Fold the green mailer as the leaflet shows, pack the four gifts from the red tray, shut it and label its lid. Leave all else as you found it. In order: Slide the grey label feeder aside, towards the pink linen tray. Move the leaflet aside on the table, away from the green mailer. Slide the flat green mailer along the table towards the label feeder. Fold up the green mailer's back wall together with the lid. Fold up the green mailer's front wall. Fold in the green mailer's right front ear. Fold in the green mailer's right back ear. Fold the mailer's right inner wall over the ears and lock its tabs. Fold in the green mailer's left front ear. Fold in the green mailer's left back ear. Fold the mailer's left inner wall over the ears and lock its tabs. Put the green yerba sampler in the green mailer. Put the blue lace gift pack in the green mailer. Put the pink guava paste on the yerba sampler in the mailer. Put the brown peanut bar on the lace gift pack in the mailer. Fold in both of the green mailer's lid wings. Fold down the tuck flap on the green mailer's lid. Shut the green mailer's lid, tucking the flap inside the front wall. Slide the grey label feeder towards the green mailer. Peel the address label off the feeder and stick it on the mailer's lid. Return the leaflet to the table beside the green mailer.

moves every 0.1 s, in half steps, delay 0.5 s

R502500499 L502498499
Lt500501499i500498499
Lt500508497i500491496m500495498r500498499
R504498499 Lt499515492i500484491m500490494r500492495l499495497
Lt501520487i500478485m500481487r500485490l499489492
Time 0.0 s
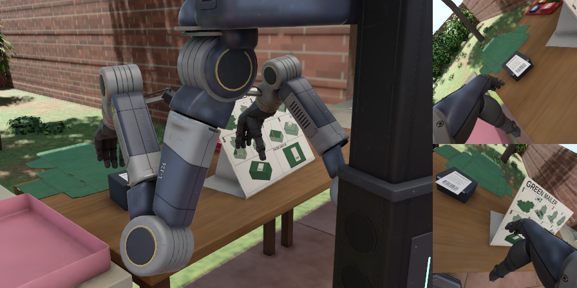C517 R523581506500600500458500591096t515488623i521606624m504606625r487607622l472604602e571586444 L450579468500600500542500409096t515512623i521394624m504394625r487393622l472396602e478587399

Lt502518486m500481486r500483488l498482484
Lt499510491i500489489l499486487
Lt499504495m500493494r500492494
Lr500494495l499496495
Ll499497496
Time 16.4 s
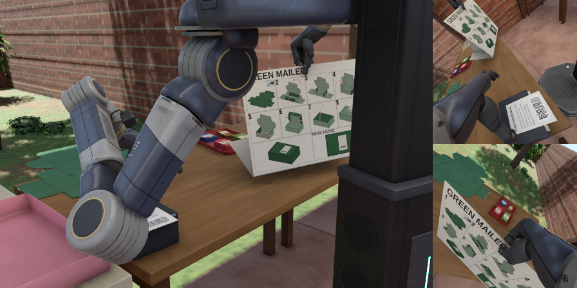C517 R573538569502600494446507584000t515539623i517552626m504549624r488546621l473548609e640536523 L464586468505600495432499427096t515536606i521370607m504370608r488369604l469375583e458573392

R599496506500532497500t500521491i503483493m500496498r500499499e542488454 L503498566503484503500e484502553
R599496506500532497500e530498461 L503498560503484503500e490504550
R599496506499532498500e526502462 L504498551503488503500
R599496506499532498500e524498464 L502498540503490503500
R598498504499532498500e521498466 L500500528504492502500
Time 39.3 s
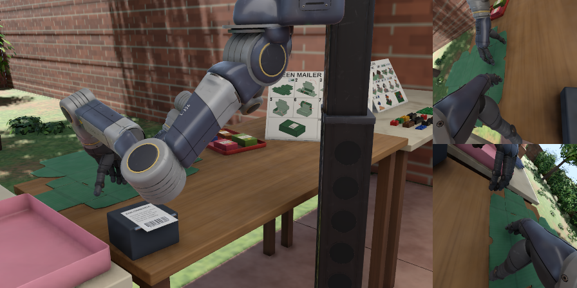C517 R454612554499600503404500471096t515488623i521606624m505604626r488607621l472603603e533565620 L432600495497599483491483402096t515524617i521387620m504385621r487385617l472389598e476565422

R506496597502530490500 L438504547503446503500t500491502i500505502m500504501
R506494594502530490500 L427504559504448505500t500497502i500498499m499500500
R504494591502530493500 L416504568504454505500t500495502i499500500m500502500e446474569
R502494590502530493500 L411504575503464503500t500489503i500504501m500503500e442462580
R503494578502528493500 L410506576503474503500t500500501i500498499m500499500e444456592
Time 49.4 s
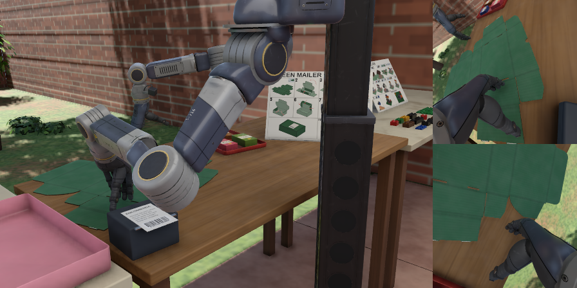C517 R442599624552573544441568457096t515488623i521606624m504606626r488607621l472603603e504531625 L438610496495598483480482404096t515512623i521394624m504394625r488394621l472395602e478565420

hold
hold
hold
hold
R503500500
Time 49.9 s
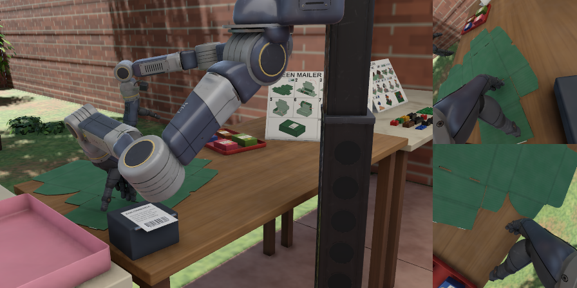C517 R437596627553568550450573453096t515488623i521606624m504606626r488607621l472603603e497530621 L437610496494598483462482409096t515512623i521394624m504394625r488394621l472395602e474562422

R503500500500498500500
hold
R503498500500500500500 L502500499
hold
hold
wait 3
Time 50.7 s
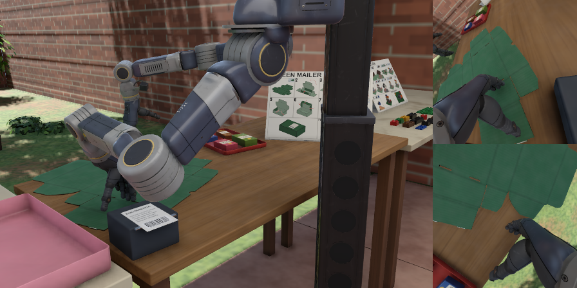C517 R437596628553568550451573453096t515488623i521606624m504606626r488607621l472603603e497530621 L437610496494598483463482409096t515512623i521394624m504394625r488394621l472395602e474562422

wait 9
Li501494498m500493499r499494498l498497498
Li502494497m501489497r498489496l497497498
Li502496498m501489497l496497498
Li502495498m501489496r498490495
Li501492496m500489496r498490495
Lm500489495r499490494l498497498
Li501496498m500489495r499490494
Lm500490494r499490493l499497498
Li501496498m500490494r499491493l499497498
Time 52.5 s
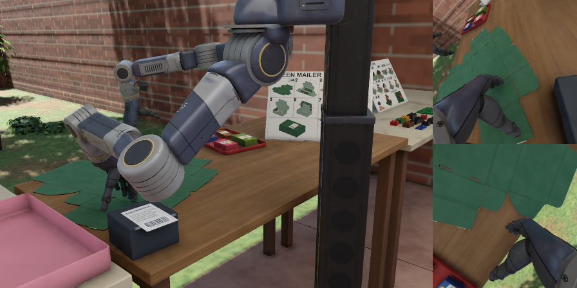C517 R437596628553568550451573453096t515488623i521606624m504606626r488607621l472603603e497530621 L437610496494598483463482409096t515512623i523388621m504382622r486382617l469394602e474562422

Li500496497m500492495r499492494l499497498
Li500496497l499497498
Li500496497m500496498r500497497l499497498
Lm500497498r500497497l499497498
Lm500497498l499497498
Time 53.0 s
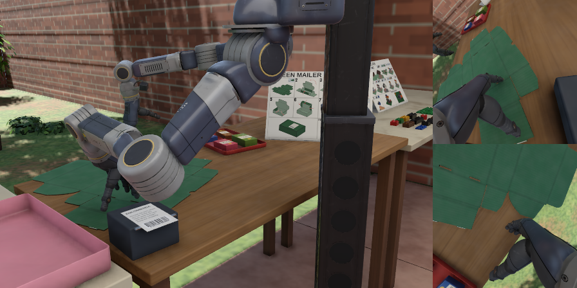C517 R437596628553568550451573453096t515488623i521606624m504606626r488607621l472603603e497530621 L437610496494598483463482409096t515512623i524382618m504366615r484368608l467392600e474562422

Rt516494498i502512495m500514497r498513495l498505497 Lm500497498r500499499l499497497
Rt515485494i503511495m500515496r497514494l496504498 Lr500499500l499497497
Rt515484492m500515495r497514494l496504498 Lm500498499r500499500
Rt515488492i502506496m500515493r498514492l496504497 Lm500498499
Rt514494494i501509495m500514493r498513492l498504497 Lm500498499
Rt512498496i501510493m500514492r499513491 Lm500498499
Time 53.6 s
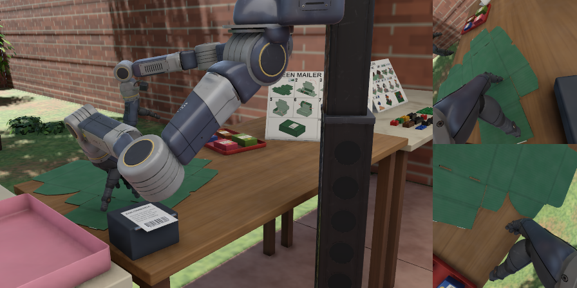C517 R437596628553568550451573453096t515488623i521606624m504606626r488607621l472603603e497530621 L437610496494598483463482409096t515512623i524381618m504358610r483359601l466387597e474562422

Rt513500496i501509493m500512492r499510492l499504497 Lm500498498
Rt511500497m500509494r499507494l499504497 Lm500497498
Rt510500497i501505496m500506496r499505496l499504497
Rt510500497i501505496m500504498r500503497l499504497 Lm500498499
Rt513500494i501505496m500504498r500502498l498504497 Lm500497498
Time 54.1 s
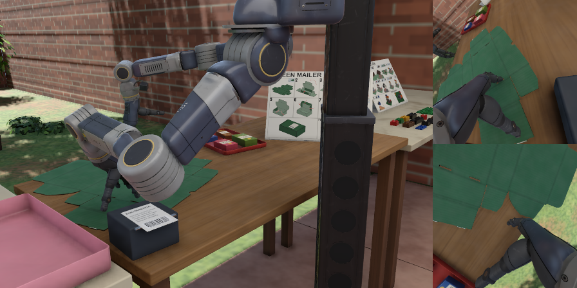C517 R437596628553568550451573453096t539471614i524621617m504630618r484629611l467608600e497530621 L437610496494598483463482409096t515512623i524381618m504354608r483358601l466387596e474562422

Rt514499492i500505496l498504496 Lm500497497
Rt514496489i500505495m500504497
Rt514503493i500505496m500504497r500501500l499504496
Rt512502492i501505495
Rt510501493i501505496m500503498
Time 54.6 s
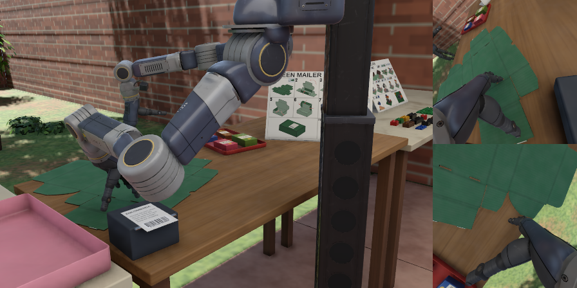C517 R437596628553568550451573453096t556474611i525627613m504643609r483640602l466613596e497530621 L437610496494598483463482409096t515512623i524380618m504350605r483358601l466387596e474562422

Rt510498490i501505495m500503497l499504496
Rt509500491m500503497
Rt510500489i500505495l499503496 Li500496497
Rt510501489l499503496
Rt508502492i500505495l498503496
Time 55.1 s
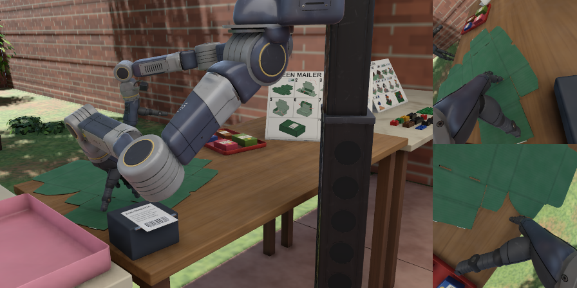C517 R437596628553568550451573453096t580478599i525633609m504650605r483642601l465617593e497530621 L437610496494598483463482409096t515512623i524380618m504347602r483358601l466387596e474562422

Rt508503492i500505495l498503496
Rt509504489i501505495l499503496
Rt509502487i501504495l499503496
Rt508501485
Rt507503487 Ll499497497
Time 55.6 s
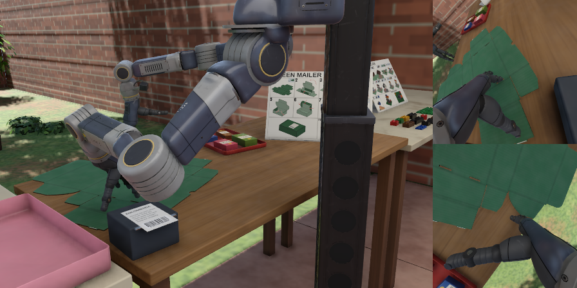C517 R437596628553568550451573453096t596480585i526637605m504653602r483642601l464619590e497530621 L437610496494598483463482409096t515512623i524380618m504347602r483358601l466387596e474562422

R503502497t506502487i500503496l499503496 L502506499
R503508497t505503491 L503524497
R503512497t504503492l499503496 L506536498
R503508497t504504491 L504532499
Rt505504487 L502522499
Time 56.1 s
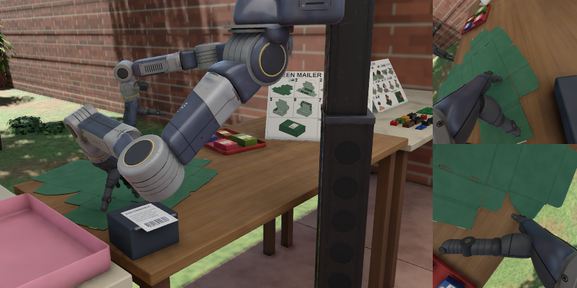C517 R437596628553568550451573453096t609488569i526640601m504653602r483642601l463621588e497530621 L437610496494598483463482409096t515512623i524380618m504347602r483358601l466387596e474562422

R502500499t504505488 L503524497i501496497
Rt503505488 L502530499i501496497
Rt503503486 L503536500i501496497
L504542502i501496497
Rt502502492 L505546503i500496497
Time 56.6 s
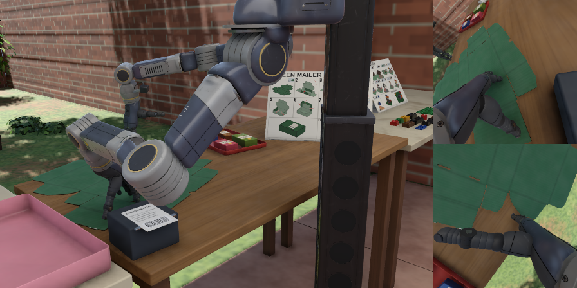C517 R438598627553568550451573453096t617494554i526640601m504653602r483642601l463622587e497531620 L437616496494599484463483409096t515512623i524379617m504347602r483358601l466386596e476565423

L505546503i500496497
Li500496497
Li499496497
L502536496i501496497
Li501497496
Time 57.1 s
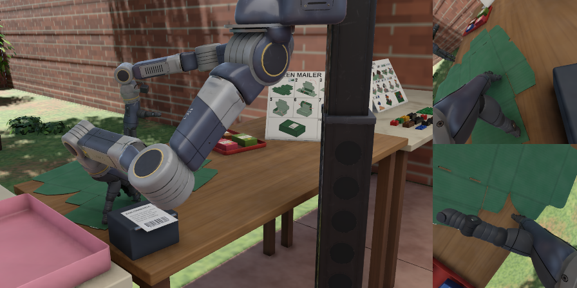C517 R438598627553568550450573453096t623506539i526640601m504653602r483642601l462623586e496531620 L437618496496599490463489408096t515512623i525373613m504347602r483358601l466386596e478567423

Li501497496m499502503
Li501497497r500500499
Rl500501499
hold
R496500501 Lm499504505r499502503
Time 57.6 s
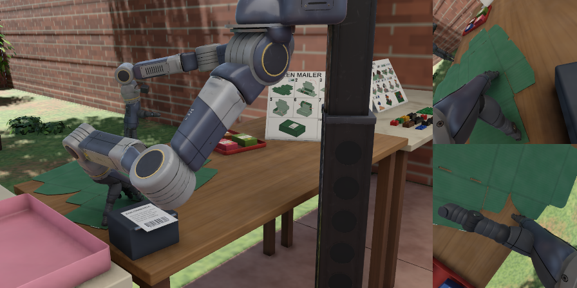C517 R438598627553568550450573453096t623507535i526640601m504653602r483642601l462623586e496531620 L437620496496599489462488408096t515517621i525363604m505346601r483358601l466386595e478567423

Lm499505506r499503504
Rl500500501 Lm498506508
Lm498508509r498505506
Rl500499501 Li500500499m497508510r498506506
Rl500499501 Lm497506507r498505505l499497497
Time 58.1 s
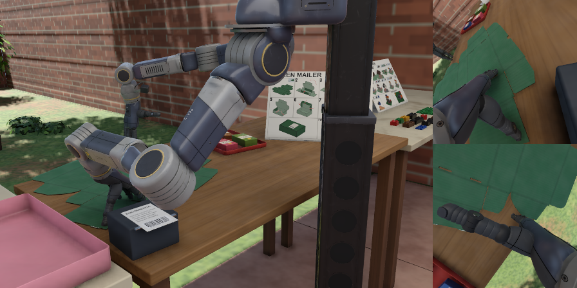C517 R438598627553568550450573453096t623506535i526640601m504653602r483642601l462624585e496531620 L437620496494599487463486408096t515517621i526358599m505343598r483357599l465386595e478567423

R496510501500498500500
R491520502
R489522499500498500500
R489518496
R488512492 L503532495486500502500
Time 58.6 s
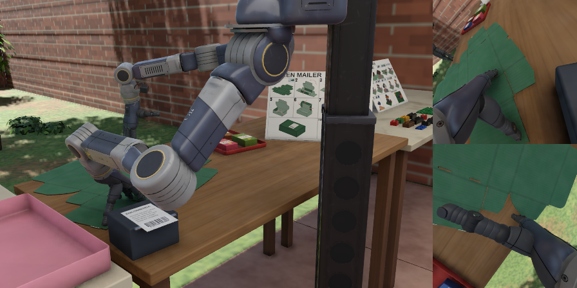C517 R438598628553568550450573453096t623506534i526640601m504653602r483642601l462623586e496531620 L437620497493599488463487408096t515517621i526358599m504344599r483358601l465386595e478567423

R488508489498500501500
R491512492494500505500m499503497e504498502
R499518498488500510500 Li501501500m501497495l499497497
R505526506483500517500m499506493 Li501499499m502497495r499503503
R509532508477500522500m498510489 Lm503497495
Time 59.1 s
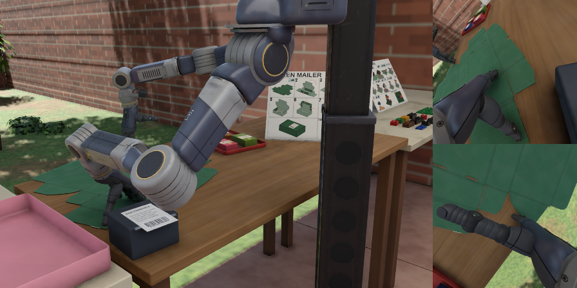C517 R435602627552569551451573452096t623506534i526641601m505652603r483642601l462622587e494533617 L437620497493599489462487408096t515518621i526359600m504345600r482358601l465385594e478568423

R509536508474500525500m497511487 Li501499498m504497495l499497497
R508538506474500525500m496511487 Lm504497495r499503503
R505536503474500525500m498507491 Li501499499m504497495
R503536500474500525500m501504494
R502536499475498526500m504504494
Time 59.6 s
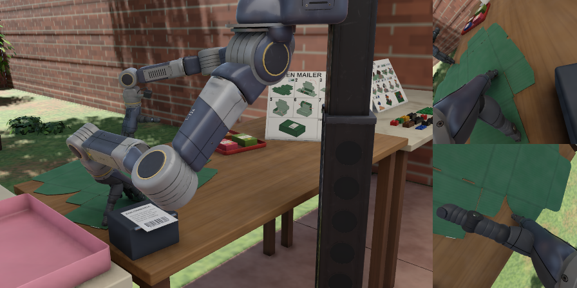C517 R435605628543580543443561445096t623505534i526641601m505648608r483642601l462622587e498535621 L438620497493599488463486408096t514518621i525358599m504343597r482358601l465384594e478567423

R500536497475498526500m507504494 L502530496
R499536496474498525500m509505493 Li501500500m496501502r500502503l499497497
R496536493474498525500m510506492 Lm494501501
R494532490474498525500m509506492 Li501500499m493501501
R492530488474498528500m504504495e507534481 Lm493502502l499498497
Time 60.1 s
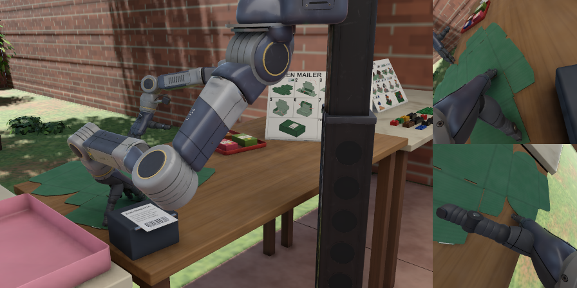C517 R437616629518597518430526433096t623505534i526641601m502652603r483642601l462622587e517548626 L438620496492599487464485408096t516518621i526356597m507341594r481356599l464382592e478567423

R487524485475498526500m498502498 Li501499499m494501501l499498497
R483518483477500525500m490500501 Lr500502502
R479514476480500520500m488498503
R479510466483502517500m488498502 Lm503501502
R479508441484508519500m490499500 Lm506502502
